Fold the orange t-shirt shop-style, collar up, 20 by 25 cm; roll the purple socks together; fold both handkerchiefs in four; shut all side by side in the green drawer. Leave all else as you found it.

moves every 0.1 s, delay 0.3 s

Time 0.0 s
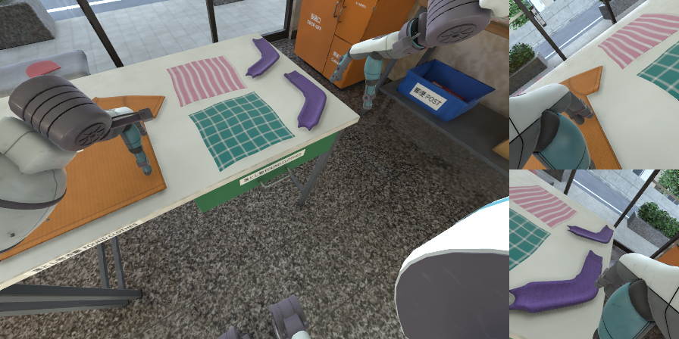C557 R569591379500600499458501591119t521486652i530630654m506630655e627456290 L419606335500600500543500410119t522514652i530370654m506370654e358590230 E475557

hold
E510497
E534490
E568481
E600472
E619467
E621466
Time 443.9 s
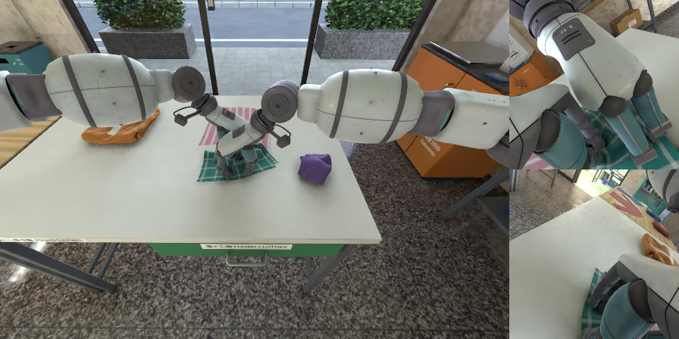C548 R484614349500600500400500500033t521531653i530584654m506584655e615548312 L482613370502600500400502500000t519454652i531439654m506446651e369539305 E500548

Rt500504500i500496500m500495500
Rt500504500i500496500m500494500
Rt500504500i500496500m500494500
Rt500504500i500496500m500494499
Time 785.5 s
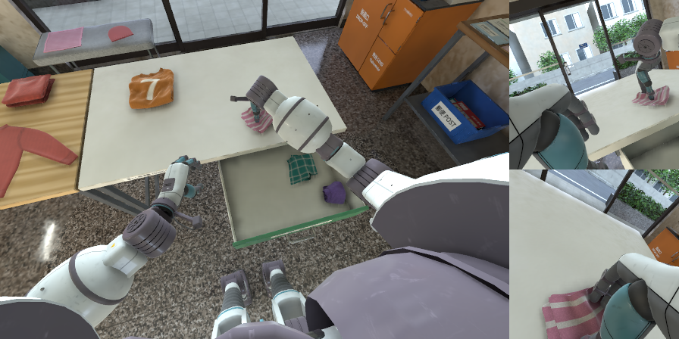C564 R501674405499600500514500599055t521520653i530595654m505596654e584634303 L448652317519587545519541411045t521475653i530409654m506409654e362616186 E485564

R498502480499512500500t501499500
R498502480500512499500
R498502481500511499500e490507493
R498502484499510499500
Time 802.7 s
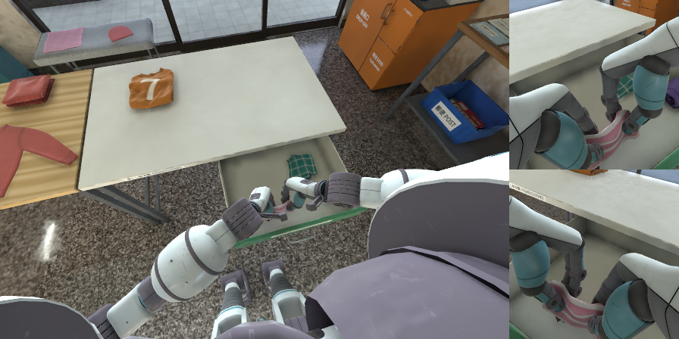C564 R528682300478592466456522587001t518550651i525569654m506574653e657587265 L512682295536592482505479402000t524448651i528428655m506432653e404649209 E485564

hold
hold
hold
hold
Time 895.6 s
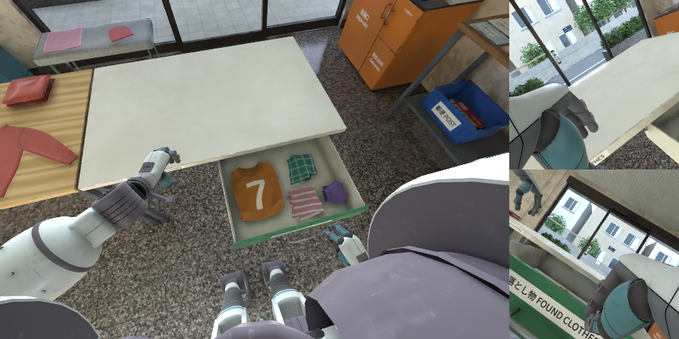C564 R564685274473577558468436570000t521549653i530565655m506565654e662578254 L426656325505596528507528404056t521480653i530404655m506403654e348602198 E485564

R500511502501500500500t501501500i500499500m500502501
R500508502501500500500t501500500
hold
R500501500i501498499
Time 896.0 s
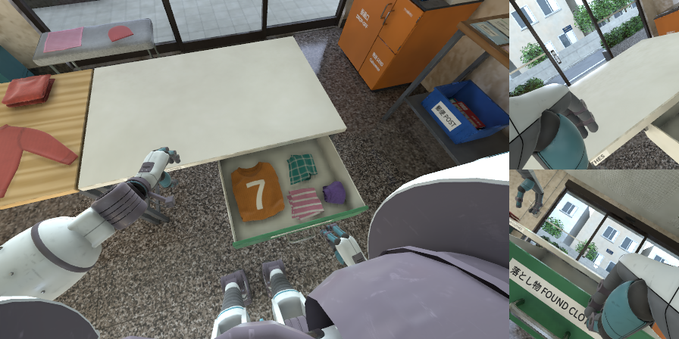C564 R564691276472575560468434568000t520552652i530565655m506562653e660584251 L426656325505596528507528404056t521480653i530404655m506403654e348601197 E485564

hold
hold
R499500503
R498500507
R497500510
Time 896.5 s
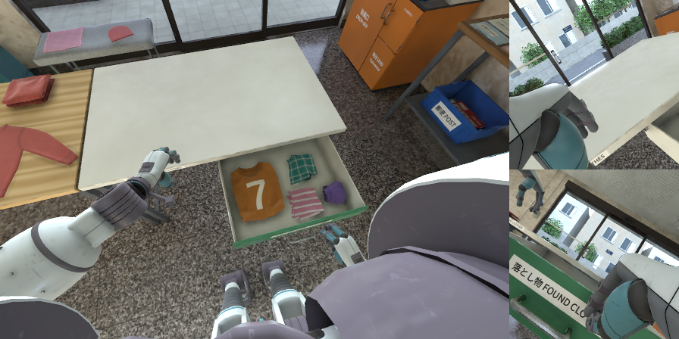C564 R564693276472574561468433567000t521550653i531565654m506563654e660586251 L426656325505596528507528404056t521480653i530404655m506403654e348601197 E485564

R497500510
R498500509
R499500508
R498500510500500501500i499498500
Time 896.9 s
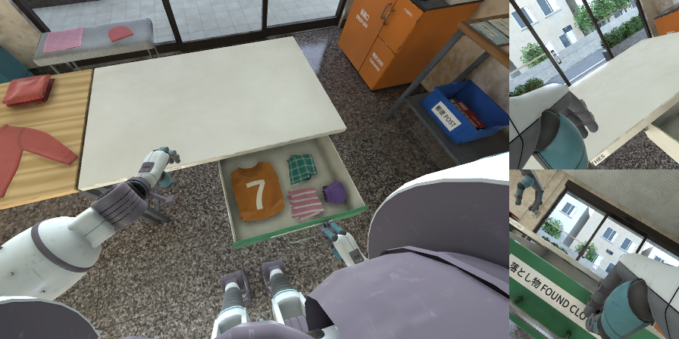C564 R563693279472574561468433567000t521550653i531565654m506563654e660586252 L426656325505596528507528404056t521480653i530404655m506403654e348601197 E485564

R498501511m500504502
R498502513501500500500
R497502514
R497502514500500500500i500498499
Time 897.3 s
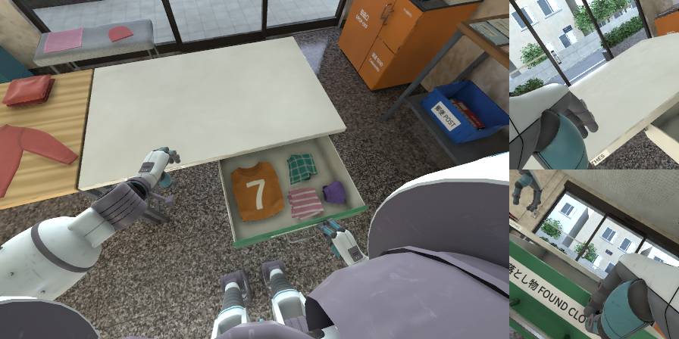C564 R562692281471574561469433567000t521549653i531565655m506557651e659586253 L426656325505596529507528404056t521480653i530404655m506403654e348601198 E485564

R497502514
R496502514500500501500
R496502516
R496502517500500500500m499507504
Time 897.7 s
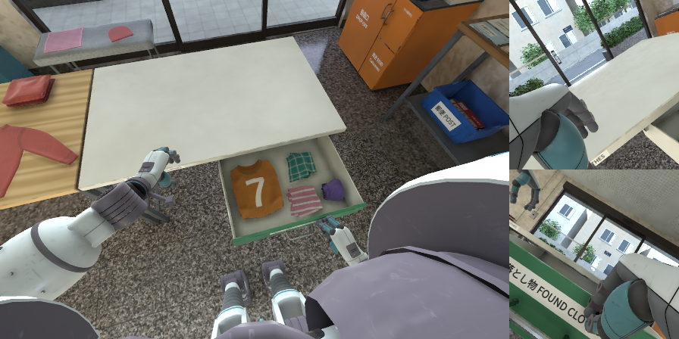C564 R561692284472573562469432566000t521549653i530564655m506557651e659587253 L426656325505596529507528404056t521480653i530404655m506403654e348601198 E485564

R495502519501500500500
R495501520m499507503
R495501521500500501500
R495501522501500501500
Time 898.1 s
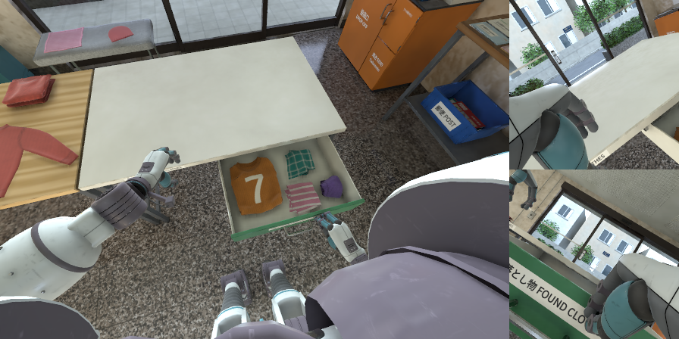C564 R560692289472572564470430565000t521549653i530564654m506557651e659588254 L426656325505596529507528404056t521480653i530404655m506403654e348601198 E485564

R495502522
R495501522501500500500t501503499m499508504
R495501522501500501500
R495501523
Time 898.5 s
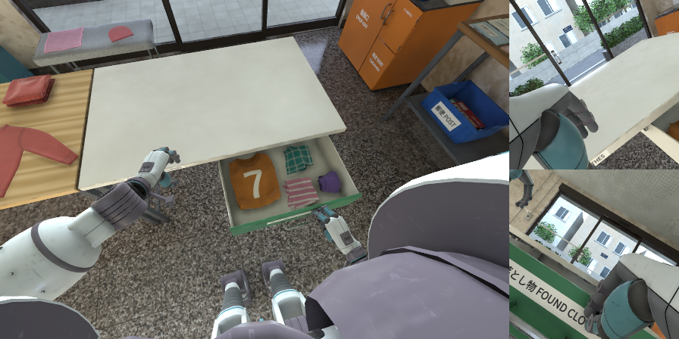C564 R558692295471570565471429564000t521549653i530564654m506556650e658589254 L426656325505596529507528404056t521480653i530404655m506403654e348601198 E485564

R496501523501500500500
R496501523501500500500
R496501522501500501500m499509504
R496501522501500501500
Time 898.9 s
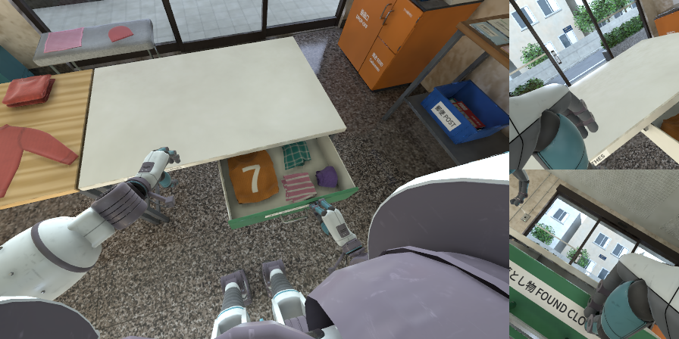C564 R556692302471569567472427563000t522548653i530564654m506556650e657591256 L426656325505596529507528404056t521480653i530404655m506403654e348601198 E485564

R495501522501500500500
R495501523501500500500
R496501522501500501500
R496501521501500501500
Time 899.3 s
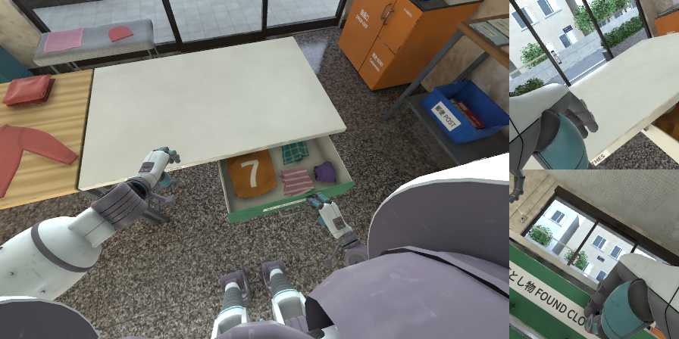C564 R555692308470567568473426561000t522548653i530564654m506556650e656593257 L426656325505596529507528404056t521480653i530404655m506403654e348601198 E485564

R497500519
R497500518501500500500
R497500517
R498500515e498502507
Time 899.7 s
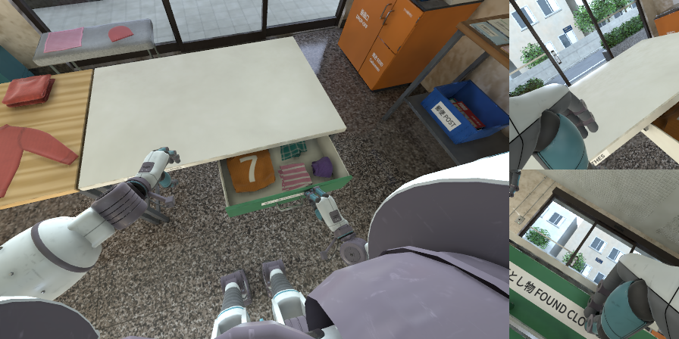C564 R553693314470565570474424560000t522548653i530564654m506556650e654595258 L426656325505596529507528404056t521480653i530404655m506403654e348601198 E485564

R498500513500500501500e499501507
hold
R500500508500500500500
Rt501503499
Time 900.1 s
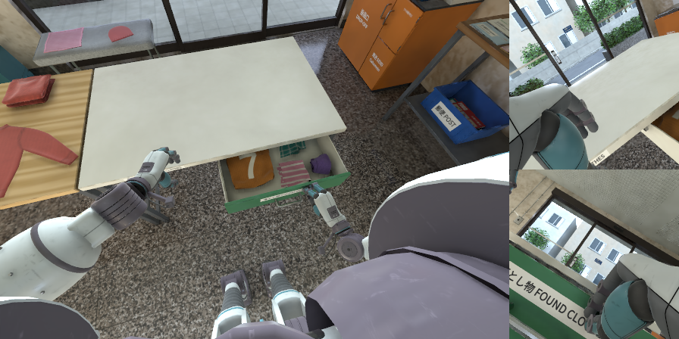C564 R552692318470564571475423559000t522548653i530563654m506556650e654596259 L426656324505596528507528404056t521480653i530404655m506403654e348601198 E485564

hold
R500500507
R499500509
R499500511500500500500
R498500514
R498500516501500500500
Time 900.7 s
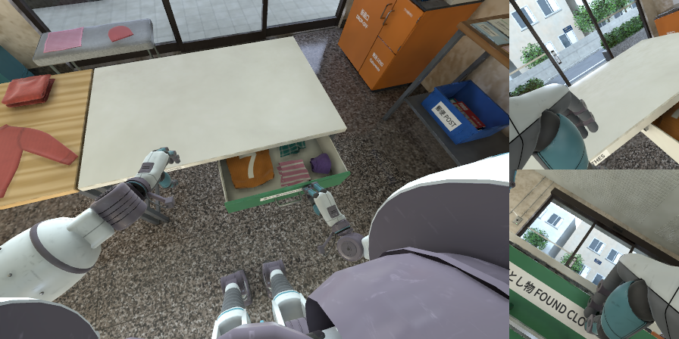C564 R552692318470564571475423559000t522548653i530563654m506556650e653596259 L426655324505596529507528404056t521480653i530404655m506403654e348601198 E485564

R497500517501500501500
R497500519501500501500
R496500520
R496500522501500500500
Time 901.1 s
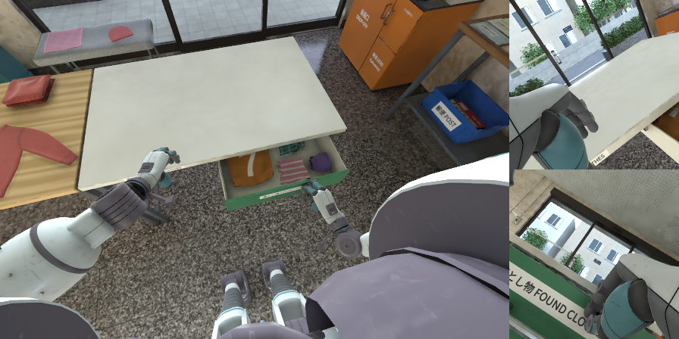C564 R551692321470563571475423558000t522548653i530563654m506556650e653597260 L426655324505596529507528404056t521480653i530404655m506403654e348601198 E485564

R496500522502501500500
R496500522t500503499
R496499522501500501500
R496499523502500501500
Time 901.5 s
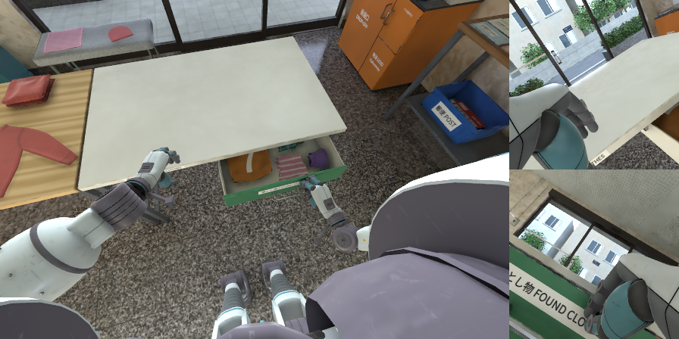C564 R550692327470562572476422557000t522548653i530563654m506556650e651599261 L426655324505596529507528404056t521480653i530404655m506403654e348601198 E485564

R495499524
R495499523501501500500
R496499523502501501500t500503498i500501500
R496499523
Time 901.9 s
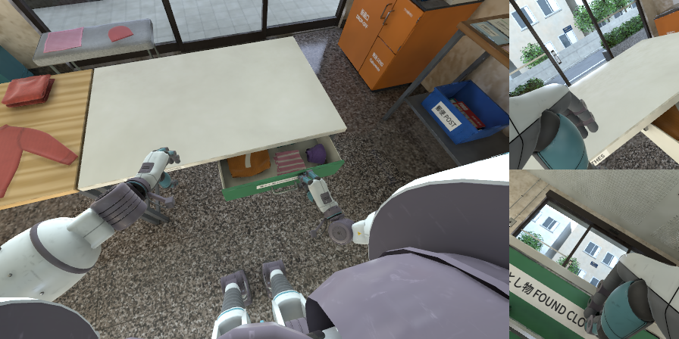C564 R548692333470560574478420555000t522547653i530562654m506556650e649602262 L426655324505596529507528404056t521480653i530404655m506403654e348601197 E485564

R496499523502500500500
R496499523t500503499
R495499523502500501500
R495499523i500502501
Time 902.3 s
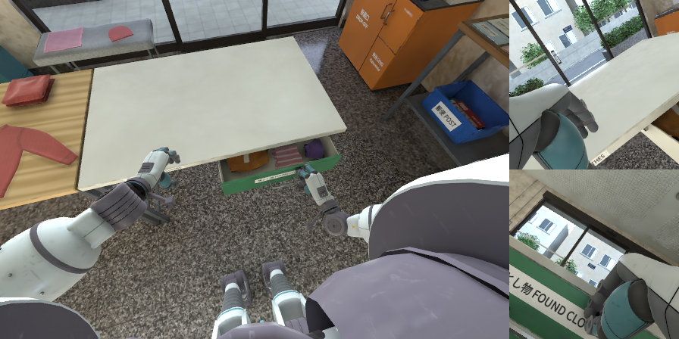C564 R546692340470558576479418554000t522547652i530562653m506556650e647604263 L426655324505596529507528404056t521480653i530404655m506403654e348601197 E485564

R495499523502501500500t500503499e493505510
R496499522
R496499522502501500500t500502499
R496500521
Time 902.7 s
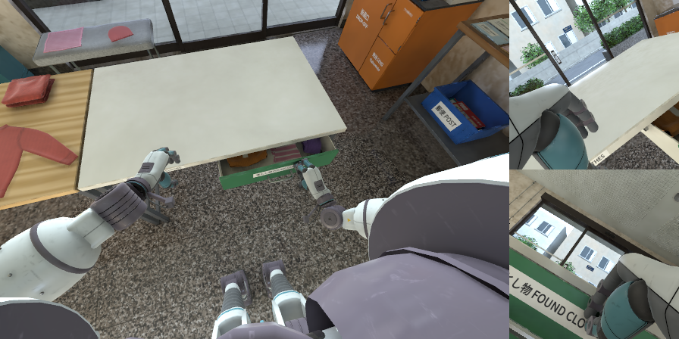C564 R544693347469556577480417552000t521547652i530561653m506556650e645607265 L426655324505596529507528404056t521480653i530404655m506403654e348601197 E485564

R496499521501500501500
R496499521501500501500m499508504
R496499520502500500500i501504501
R496499519502501500500
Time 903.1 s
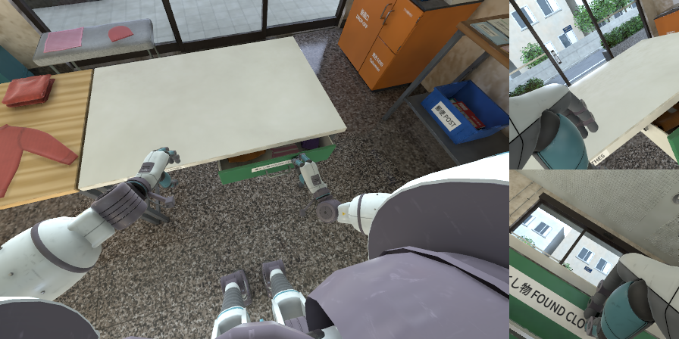C564 R542693354470554579481416550000t521546652i530561653m506556650e642610268 L426656325505596528507528404056t521480653i530404655m506403654e348601198 E485564

R497499518
R497499517t500502499
R497499516501500500500m500507504
R497499514
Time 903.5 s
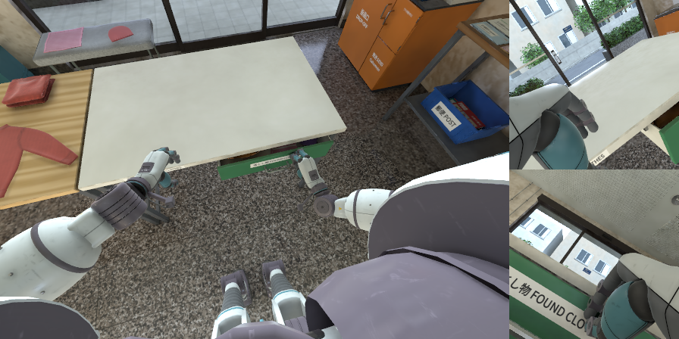C564 R541693359470552580482415549000t521546652i530560653m506556650e640612270 L426656325505596529507528404056t521480653i530404655m506403654e348601198 E485564

R498499514501500500500
R497499513
R497499513501500500500
R497499512
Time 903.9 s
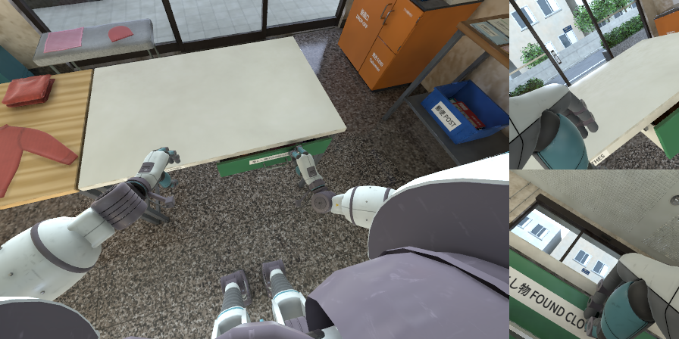C564 R540693363470551580482414548000t521546652i531560652m506556650e638613271 L426656325505596529507528404056t521480653i530404655m506403654e348601198 E485564

R498499512i500505502
R498499511501500500500
R498499511t500502499
R498499510
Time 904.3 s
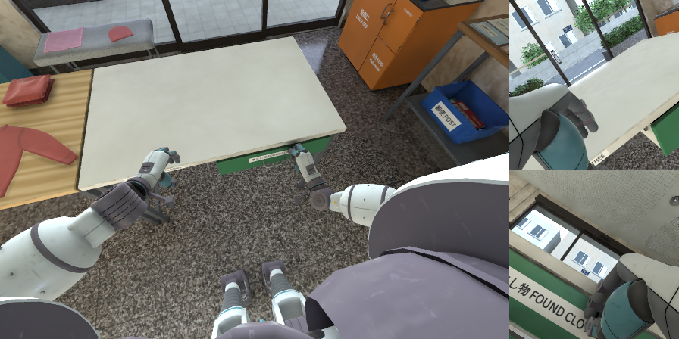C564 R539693366470551581482414547000t521546652i531560652m507556650e637614272 L426656325505596529507528404056t521480653i530404655m506403654e348601198 E485564

Ri501505502
R499499507
hold
Rt500502499
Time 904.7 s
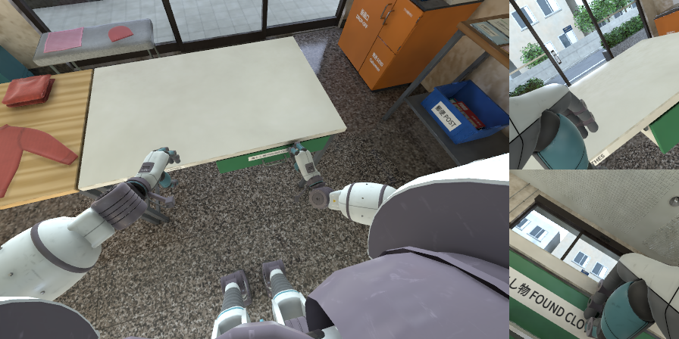C564 R539693368470550581482413547000t521546651i530560652m507556650e636615272 L426656325505596529507528404056t521480653i530404655m506403654e348601198 E485564

hold
R499499508
R498499509t500502500
R498499509i501506502
R498500509
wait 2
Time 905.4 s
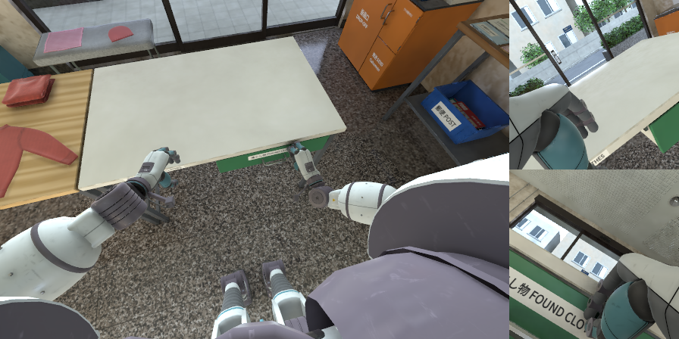C564 R538693368470550581482413547000t521545651i530560652m507556650e636615273 L426656325505596529507528404056t521480653i530404655m506403654e348601198 E485564

hold
R498499510
R498499511
hold
R498500511t500502499
hold
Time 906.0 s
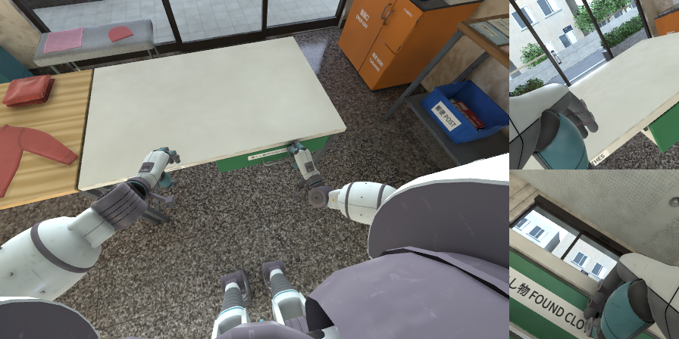C564 R538693369470550582482413546000t521545652i531560652m507556650e636615273 L426656325505596529507528404056t521480653i530404655m506403654e348601198 E485564

hold
R499500506499500500500t499497500i502512504m499513505 L499501501t500504500i500496500m500497500
R501500501498500500500t499478503i503532507m498533508 L499501499t500507500i500493500m500493500
R502499495498499500500t499457502i502553506m499548507 L500501497t500510500i500490500m500490500
R503497490499499499500t501456500i502551503m500551504 L500501496t500511500i500489500m500489500
R503494489499499499500t501468498i502550498m500545501 L499500495t500512500i500489500m500489500
R504496489t500486498i499541494m501533498 L499502495t500512500i500489500m500489500
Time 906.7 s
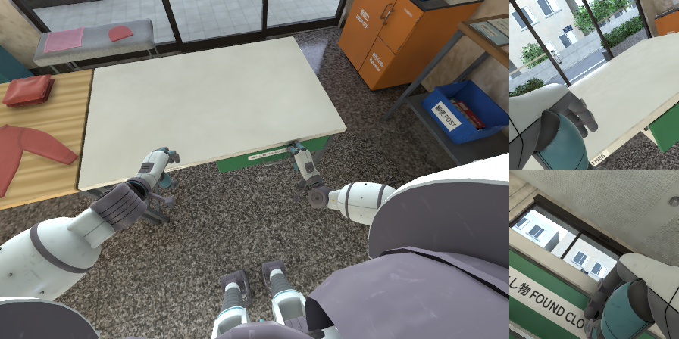C564 R539693367471550581483414547002t521540652i531564653m506561651e636615272 L426656324505596528507528404062t521483653i530400655m506400655e348601197 E485564

R504497487498500499500t502495500i498537492m500529497 L499503496t500509500i500492500m500492500
R504498485497500499500t500500501i496526492m500522496 L499502495
R505497482497499499500t500501500i497508496m500502500 L500500495
R505494480497499499500t499502500i500490503m500491502 L500500494
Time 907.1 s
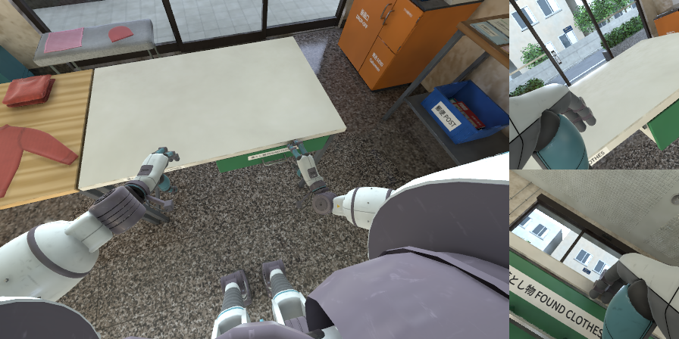C564 R541693361470552580482415549095t521496653i532611657m506612655e640612270 L426656322505596529507528404090t521497653i530386655m506386655e347600196 E485564

R505492481497499499500i501485505 L500500494
R504491481497499499500t500501500i501487504m500493501e511485499 L500500495
R504490482497499499500e511484500 L499500496
R503489484497500499500e511484499 L499499496
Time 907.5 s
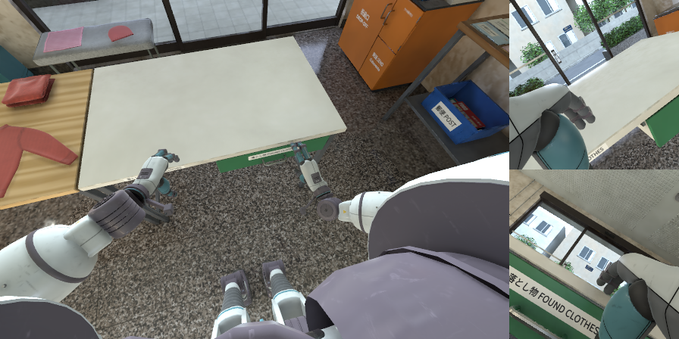C564 R543691353470556577480417552112t521496653i529632650m506625653e644608267 L426656320505596528507528404100t521502653i530382655m506382655e347599194 E485564

R503488484497500498500t500501500i500499500 L500499495
R503488483497499498500 L500500494
R504488483496499499500 L500500494
R503487484496499499500 L500500495
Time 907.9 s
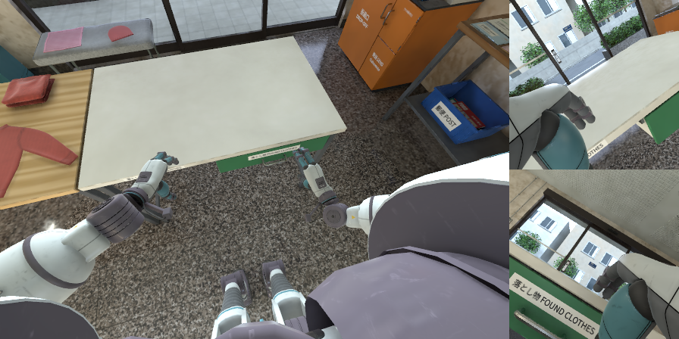C564 R544687345471560574478420556101t521497653i530619654m506618654e649601266 L425657317505596528507528404100t521503653i530382655m506382655e346597192 E485564

R503487484497499499500 L499500496
R503487485497500498500 L499500495
R502487485496500498500 L499500495
R503487484496499499500 L500500495
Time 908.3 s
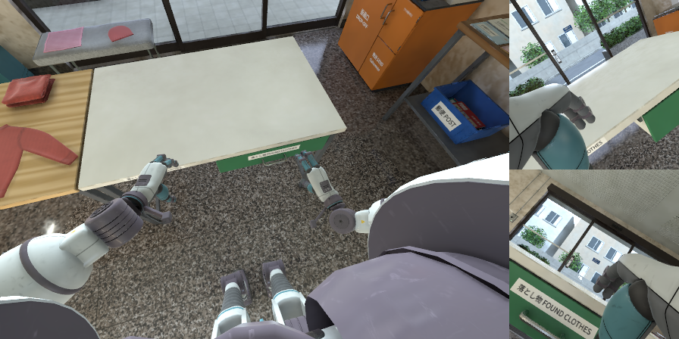C564 R546682337471565570476424560100t521497653i530618654m506618654e653594266 L426657315505596528507528404100t521503653i530382655m506382655e346596190 E485564

R503487484497499499500 L500500495
R503488484497499498500 L500500495
R503488484496499498500 L500500495
R503487484496500499500 L500500495
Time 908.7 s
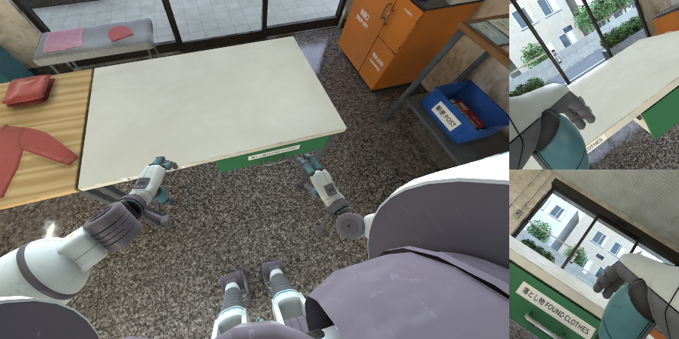C564 R547677330473569566473428564100t521497653i530618654m506618654e657586265 L425657313505596528507528404100t521503653i530382655m506382655e346594189 E485564

R502488486497500499500 L500501495
R502490487497499499500 L500501495
R502492490 L499500496
R502493493498500499500 L499499498
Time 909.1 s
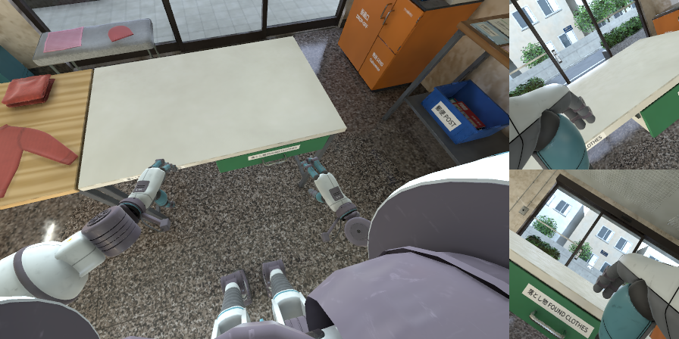C564 R549672323474574562471432568100t521497653i530618654m506618654e660579266 L425657311505596529507528404100t521503653i530382655m506382655e345593187 E485564

R501497496 L500500499
hold
hold
hold
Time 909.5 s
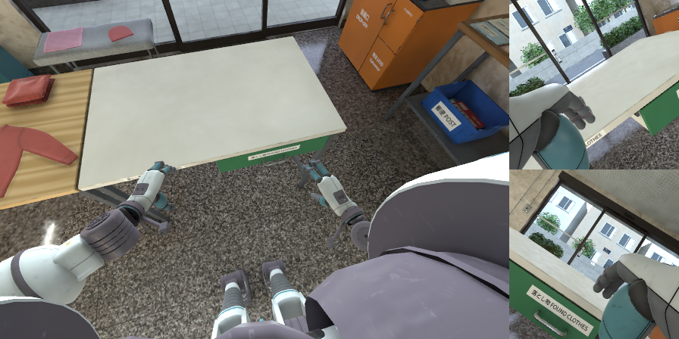C564 R550668318475576559470435570100t521497653i530618654m506618654e662573266 L425657309505596528507528404100t521503653i530382655m506382655e345592186 E485564

hold
hold
hold
hold
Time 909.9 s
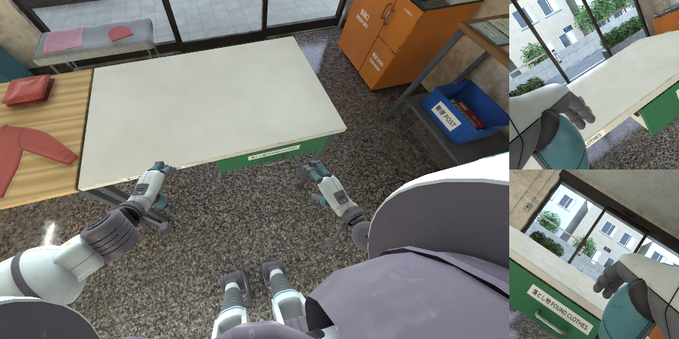C564 R550668318475577559470436570100t521497653i530618654m506618654e662573266 L425657309505596528507528404100t521503653i530382655m506382655e345592186 E485564

hold
hold
hold
hold
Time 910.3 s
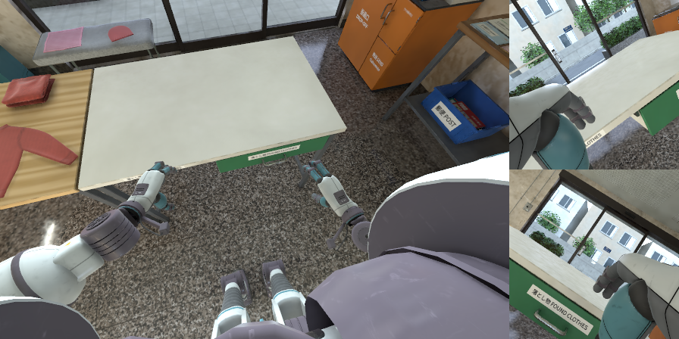C564 R550668318475577559470436570100t521497653i530618654m506618654e662573266 L425657309505596528507528404100t521503653i530382655m506382655e345592186 E485564

done
